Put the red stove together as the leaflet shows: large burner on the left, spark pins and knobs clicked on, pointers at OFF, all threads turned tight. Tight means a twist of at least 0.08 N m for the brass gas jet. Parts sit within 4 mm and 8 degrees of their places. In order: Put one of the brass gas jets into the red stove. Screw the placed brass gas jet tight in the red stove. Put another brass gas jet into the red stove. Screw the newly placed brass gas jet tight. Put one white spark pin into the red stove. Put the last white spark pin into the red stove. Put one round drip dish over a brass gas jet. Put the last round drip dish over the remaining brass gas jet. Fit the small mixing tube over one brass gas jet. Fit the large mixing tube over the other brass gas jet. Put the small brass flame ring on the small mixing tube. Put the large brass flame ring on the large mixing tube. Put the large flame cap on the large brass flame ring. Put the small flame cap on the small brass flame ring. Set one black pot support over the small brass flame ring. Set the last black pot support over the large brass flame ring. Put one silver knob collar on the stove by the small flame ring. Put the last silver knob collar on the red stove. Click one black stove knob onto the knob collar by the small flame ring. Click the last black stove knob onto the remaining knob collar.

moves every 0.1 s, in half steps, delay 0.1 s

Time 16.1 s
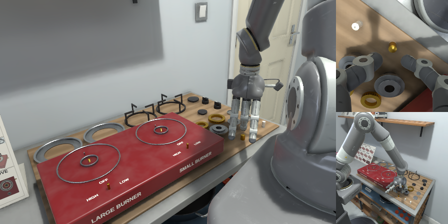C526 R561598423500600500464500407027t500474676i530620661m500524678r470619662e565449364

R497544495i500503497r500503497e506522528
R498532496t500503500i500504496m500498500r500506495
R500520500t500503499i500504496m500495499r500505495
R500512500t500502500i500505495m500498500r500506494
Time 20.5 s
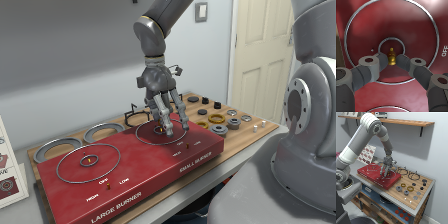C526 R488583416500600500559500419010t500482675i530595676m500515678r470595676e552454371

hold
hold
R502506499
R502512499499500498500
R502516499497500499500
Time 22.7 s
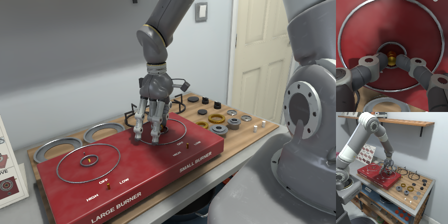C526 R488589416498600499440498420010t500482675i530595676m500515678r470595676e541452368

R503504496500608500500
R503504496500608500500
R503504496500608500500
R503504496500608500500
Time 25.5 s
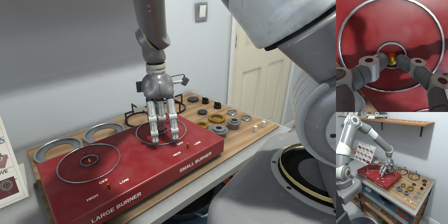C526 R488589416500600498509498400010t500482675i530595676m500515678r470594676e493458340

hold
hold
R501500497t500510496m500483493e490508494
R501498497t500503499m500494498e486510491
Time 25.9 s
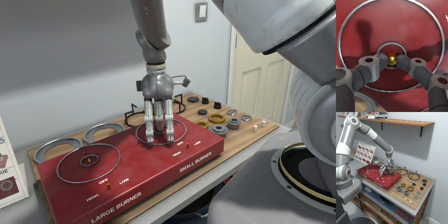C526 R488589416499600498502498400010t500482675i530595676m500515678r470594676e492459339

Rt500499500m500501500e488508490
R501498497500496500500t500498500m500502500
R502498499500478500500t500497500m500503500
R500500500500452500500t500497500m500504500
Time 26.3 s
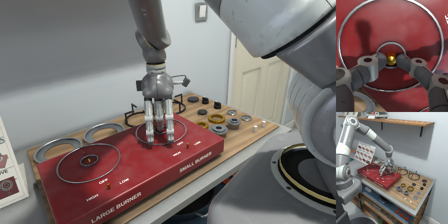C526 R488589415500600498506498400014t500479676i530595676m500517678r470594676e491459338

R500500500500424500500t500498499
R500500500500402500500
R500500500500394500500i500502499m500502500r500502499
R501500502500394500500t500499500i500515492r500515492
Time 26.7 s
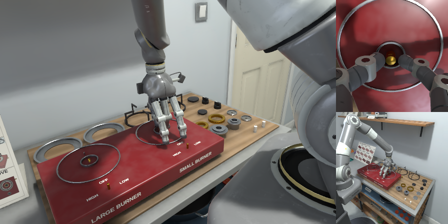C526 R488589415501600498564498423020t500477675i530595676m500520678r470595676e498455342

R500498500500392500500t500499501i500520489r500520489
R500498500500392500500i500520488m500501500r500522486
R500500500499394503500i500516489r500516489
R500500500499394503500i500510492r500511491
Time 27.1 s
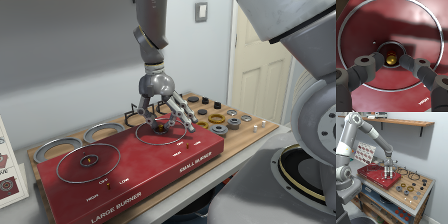C526 R488589415502600500600498496022t500476676i530615665m500521678r470615665e506452346

R501500502500394500500i500507494r500507494
R500500500500394500500
R500500500498394501500i500503497r500503497
R502500499498392501500r500503497
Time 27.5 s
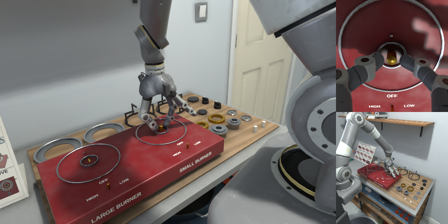C526 R488589416501600501571499571023t500476676i530623659m500522678r470620661e514450350

R500500500498392501500i500502498
R500500500500394500500i500504497r500503497
R498500501500394500500r500503497
R500500500498394501500i500502498r500503497
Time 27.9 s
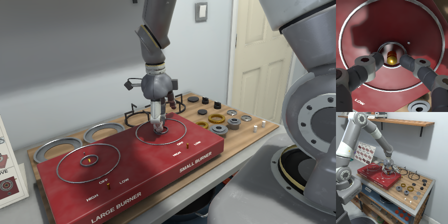C526 R488589416500600501495499600023t500476676i530623658m500522678r470619662e520449354

R500500500498392501500r500506494
R500500500500392500500
R499500498499394498500
R499500498499394498500
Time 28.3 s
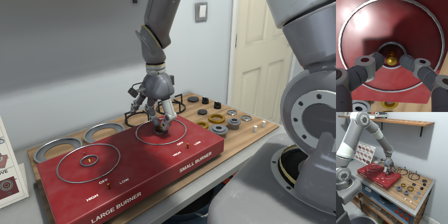C526 R488589416500600501422499563023t500476676i530625657m500522678r470619662e526449358

R500500500498394501500
R502500499498394501500
R502500499500394500500
R499500498500392500500
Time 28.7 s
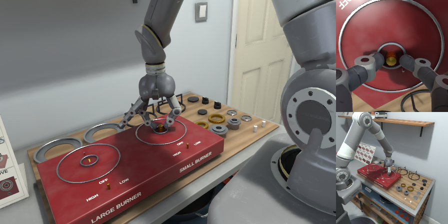C526 R488589415500600500401500485023t500476676i530625657m500522678r470619662e532449362

R500500500500392500500
R503500501500394500500
R502500499500394500500
R499500498500394500500
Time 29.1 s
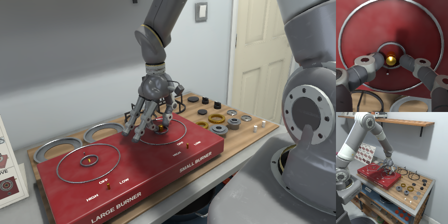C526 R488589415500600500445500417023t500476676i530625657m500522678r470619662e538450365

R500502500500394500500
R501502502500394500500e533512523
R502500499500404500500
R502500499500418500500t500501500m500499500
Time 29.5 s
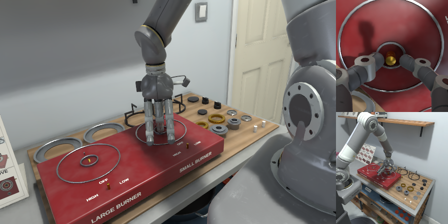C526 R488589415500600500523500403023t500476676i530625657m500522678r470619662e545453370

R500500500500438500500t500505499i500498502m500494498r500505496e528512519
R500500500500458500500t500505498i500494505m500492497r500502498e533516523
R501500502500478500500t500506498i500493506m500492497r500499500
Rt500505498i500494505m500493498r500498502
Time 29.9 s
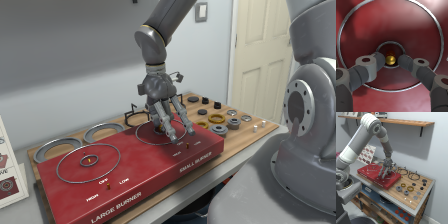C526 R488589415500600500561500421014t500479675i530621660m500516676r470620662e550455373

Rt500505499i500493505m500494499r500499501
Rt500506498i500494504m500493498r500501499
Rt500507498i500494504m500492497r500499500
Rt500508498i500493504m500490497r500498501
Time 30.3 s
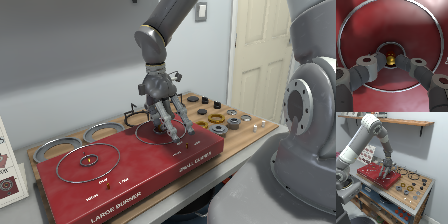C526 R488589415500600500562500422012t500480675i530613666m500515676r470616665e550455373

Rt500509497i500492505m500489496r500495503
Rt500509497i500493505m500488496r500492505
R499500498500504500500t500510497i500494504m500486495r500492505
R499502498500522500500t500511496i500495503m500485494r500492505
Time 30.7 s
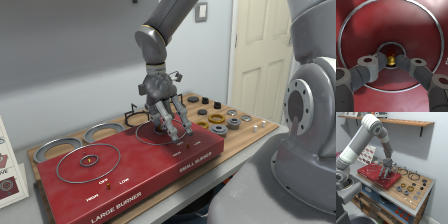C526 R488589415500600500562500421011t500480675i530606671m500514676r470610668e550455373

R500504500500546500500t500512496m500484494r500492505
R500504500500576500500t500513495i500496502m500483493r500492504
R500504500500598500500i500495502m500482492r500494503
R500504500500606500500t500513495i500495502r500495502
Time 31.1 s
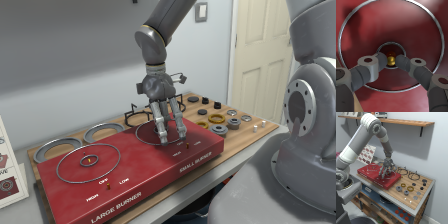C526 R488589415500600500522500402010t500481675i530601674m500514676r470600674e546453371

R500504500500608500500i500495502r500496502
R502504499500608500500
R502504499500608500500
R502504499500610500500
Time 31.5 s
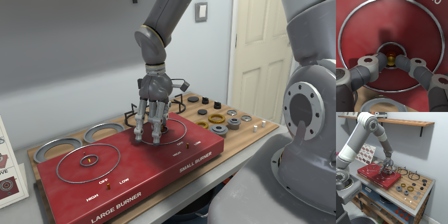C526 R488589415500600500443500418010t500481675i530596676m500514676r470596676e539451367

R502504499500608500500
R502504499500608500500
R502504499500608500500
R502504499500608500500
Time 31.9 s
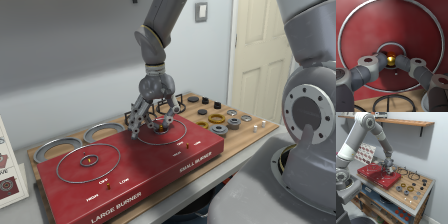C526 R488589416500600501401500487010t500481675i530595676m500514676r470595676e533450363

R502504499498608501500
R502504499498608501500
R502504499500608500500
R501502497499608498500
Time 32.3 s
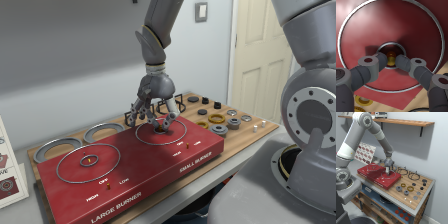C526 R488589416500600500424500565010t500481675i530595676m500514676r470595676e527449359

R501502497499608498500
R502504499500608500500
R501504497500608500500e479500486
R501504497500608500500
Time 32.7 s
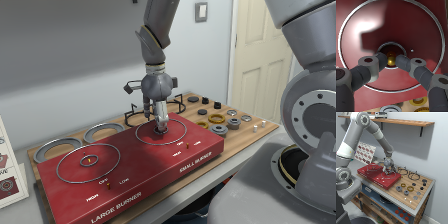C526 R488589416500600500496500600010t500481675i530595676m500514676r470595676e522449356

R502504499500608500500
R501502497500608500500
R501502497500608500500
R501504497499608498500
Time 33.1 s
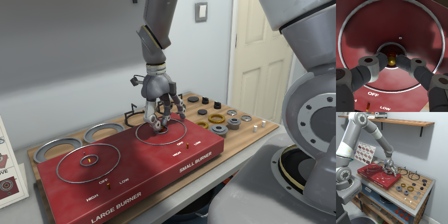C526 R488589416500600500571500570010t500482675i530595676m500515676r470595676e516449352

R501502497499610498500
R501502497500610500500
R501504497500608500500
R499504498500606500500
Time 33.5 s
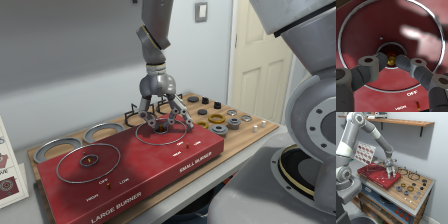C526 R488589416499600500600501493010t500481675i530595676m500515676r470595676e509451348

R499502498501608497500
R499502498499608498500e465514480
R499504498500606500500
R502502499500596500500
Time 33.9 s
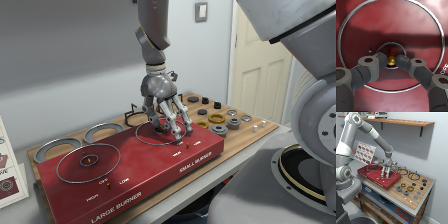C526 R488589416500600500563500422010t500481675i530595676m500515676r470595676e501454343

R500502500499582498500
R500504500499564498500
R500502500500544500500e467518481
R502502499502522499500
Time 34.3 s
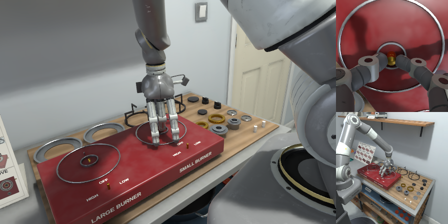C526 R488589416500600500510500401010t500481675i530595676m500515676r470595676e494458339

R500502500502506499500
hold
hold
R500500500t500506498m500490496e492504498
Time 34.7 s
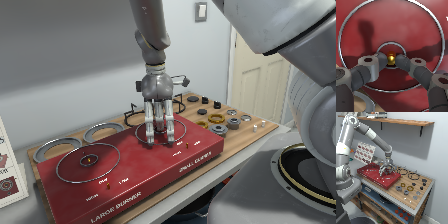C526 R488589416500600500504500400010t500481675i530595676m500515676r470595676e493458338

R499498498t500499500m500499500e487506493
R499498498t500499500m500501500e487508493
R500498500500496500500t500498500m500503500e492506493
R500498500500478500500t500498500
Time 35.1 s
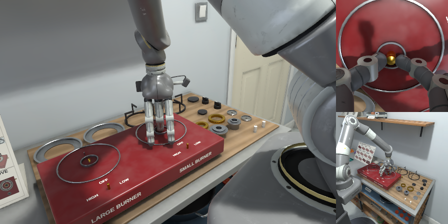C526 R488589415500600500505500400013t500479676i530595676m500516677r470595676e490459337

R500498500500452500500
R503498501500424500500
R503500501500402500500i500508496m500502501r500508496
R500500500498394501500t500499500i500516491m500503501r500517491
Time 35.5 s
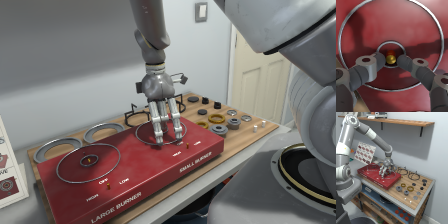C526 R488589415500600500548500412017t500478676i530595676m500518677r470595676e497456340

R500500500500394500500i500517491m500503501r500520489
R501500502500394500500t500498500i500516490m500503501r500517489
R500500500500394500500i500513490r500512491
R501500502500392500500i500511491r500509492
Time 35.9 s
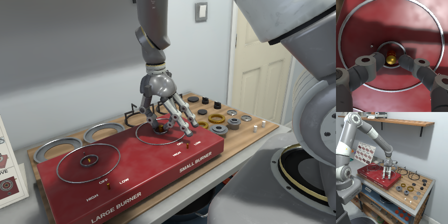C526 R488589415500600500597500476021t500477676i530614665m500521678r470616664e505452345

R500498500498394501500i500508493r500507494
R500498500498394501500i500505496
R500500500500394500500
R500500500500394500500
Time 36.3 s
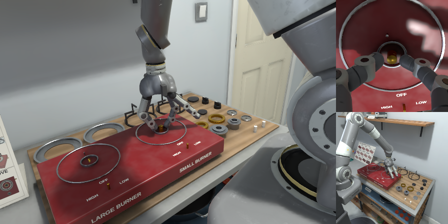C526 R488588416500600500583500556023t500476676i530624657m500521678r470625657e512450350

R500500500500392500500
R501500502500392500500
R500500500498394501500
R499500498498394501500
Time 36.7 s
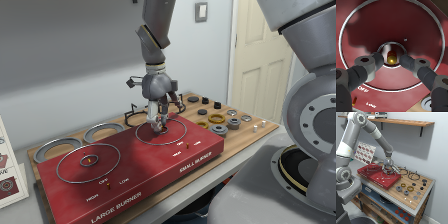C526 R488589416500600500514500599023t500476676i530624657m500521678r470625657e519449354

R500500500500394500500
R500500500500394500500
R500500500500394500500
R500500500500394500500
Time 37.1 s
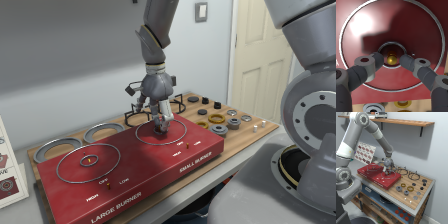C526 R488589416500600500436500577023t500476676i530624657m500521678r470625657e525449357

R499500498500394500500
R499500498500394500500
R500500500499394498500
R502500499499394498500
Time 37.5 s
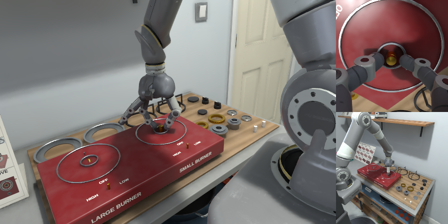C526 R488589415500600501400500505023t500476676i530624657m500521678r470625657e530449360

R502502499498394501500
R502500499498394501500
R500500500500392500500
R500500500500394500500
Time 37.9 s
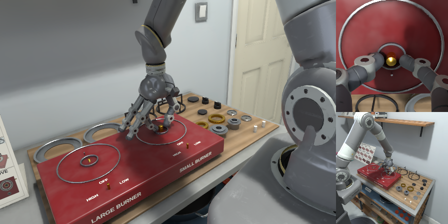C526 R488589415500600500429500430023t500476676i530624657m500521678r470625657e536450364

R502500499500394500500
R500500500500394500500
R500500500500396500500e536512524
R500500500500404500500
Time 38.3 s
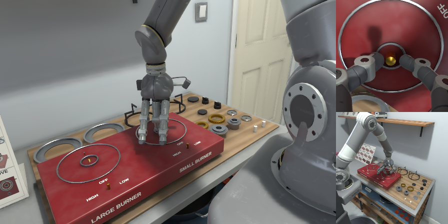C526 R488589415500600500504500400023t500476676i530624657m500522678r470625657e543452369

R503500501500418500500
R500500500500438500500t500503499i500499501m500494498r500499501e526512518
R500500500500458500500t500503500i500501500m500497500r500500499e530516522
R501500502500478500500t500504500m500496500
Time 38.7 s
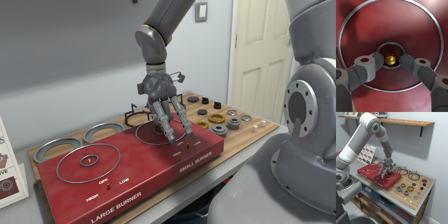C526 R488589415500600500558500418020t500476675i530624657m500519677r470624657e549455373

R500500500t500504501m500497501r500501499
Rt500504500m500496500
Rt500499500m500495500
Rm500495500
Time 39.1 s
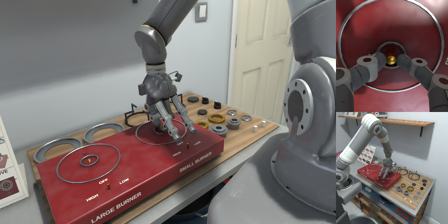C526 R488589415500600501563500422013t500480676i530623658m500516678r470622659e550455373

Rt500506498i500500499m500493497r500501499
Rt500512496i500497503m500486494r500497502
Rt500517494i500493506m500480490r500493506
Ri500492506m500481491r500491507
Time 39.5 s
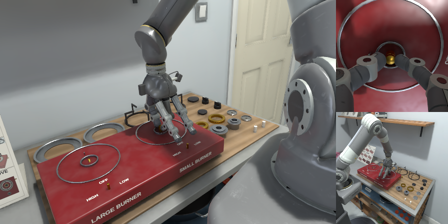C526 R488589415500600500562500422011t500480676i530620661m500514678r470619662e550455373

Ri500491507m500480490r500493505
Ri500493505r500494504
Ri500493505m500480491r500494504
R500500500498504501500i500496503r500493504
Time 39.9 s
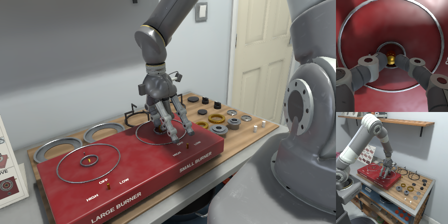C526 R488589415500600500562500422010t500481676i530611668m500514678r470610668e550455373

R500502500498524501500i500496502
R499504498500550500500i500499501r500495503
R499504498502576499500r500495503
R499504498500596500500
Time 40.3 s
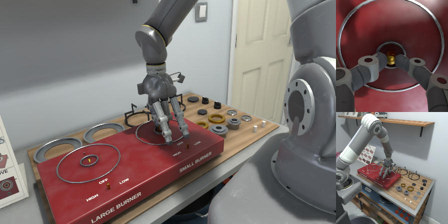C526 R488589415500600500539500408010t500481675i530604673m500514678r470604672e547454371

R500504500500604500500
R500504500499606498500
R500504500500608500500
R502504499500608500500
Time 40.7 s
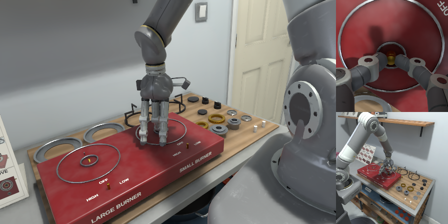C526 R488589415500600500461500408010t500481675i530606672m500514678r470600674e541451367

R502504499500608500500
R500504500498610501500
R502504499498612501500
R502504499500612500500
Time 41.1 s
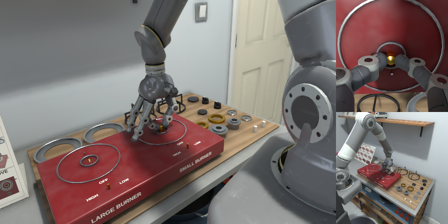C526 R488589416500600500405500468010t500481675i530606672m500514678r470600674e535450364

R502504499499612498500
R502504499499612498500
R501504497500610500500
R501504497500612500500
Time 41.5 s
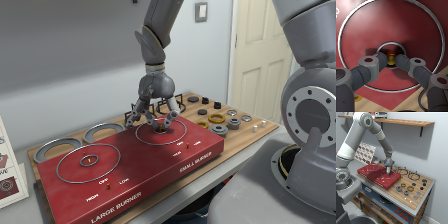C526 R488589416500600500414500551010t500481675i530606672m500514678r470600674e528449360

R501504497500612500500
R501504497500612500500
R501504497500612500500e477502487
R501504497500612500500
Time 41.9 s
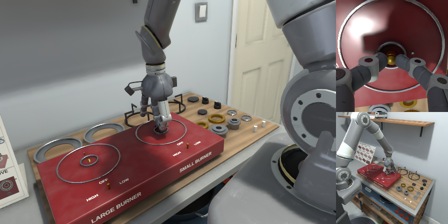C526 R488589416500600500482500598010t500481675i530606672m500514678r470600674e523449356

R501504497500612500500
R501504497500610500500
R501504497500610500500
R501504497499612498500
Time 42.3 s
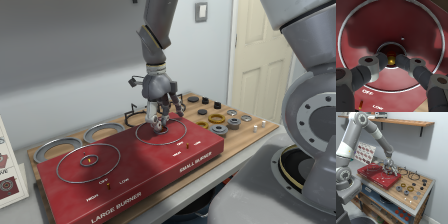C526 R488589416500600500563500578010t500482675i530606672m500514678r470600674e517449352

R499504498499604498500
R499504498500590500500
R499502498500572500500
R499502498500554500500
